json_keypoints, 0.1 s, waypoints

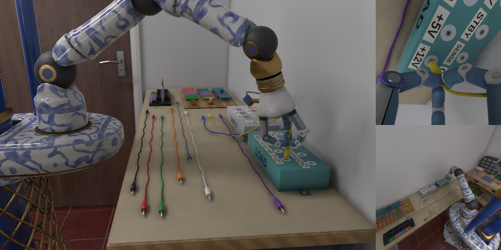R 660 -239 945, 34 0 -94, 94 0 34, 8, tips 0 -4 134, 14 8 133, -15 8 132. Base. Camera 366 -891 1215, 8 95 -31, 100 -8 0
{"arm": {"points": [618.5, -238.9, 1058.2, 646.4, -238.7, 940.6, 673.0, -238.8, 950.4], "thumb": [0.0, -3.7, 133.5], "index": [13.6, 8.0, 132.6], "middle": [-15.0, 8.3, 132.5]}, "base": [0.0, 0.0, 0.000]}

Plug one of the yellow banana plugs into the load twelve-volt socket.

{"arm": {"points": [618.8, -238.5, 1055.5, 649.6, -238.7, 938.9, 670.7, -238.7, 946.7], "thumb": [0.0, -1.1, 130.7], "index": [9.2, 5.5, 130.1], "middle": [-10.5, 5.8, 130.0]}, "base": [0.9, 0.6, 0.001]}
